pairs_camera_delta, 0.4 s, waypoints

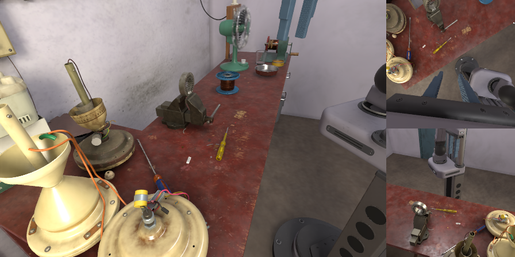R 236 -227 491, 1 82 57, 91 -25 34, 48. Camera 468, -6 -84 -54

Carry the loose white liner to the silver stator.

position x=-73 y=+102 z=+46 rotation rx=+8.3 ry=-23.2 rz=-1.3 grip=-13
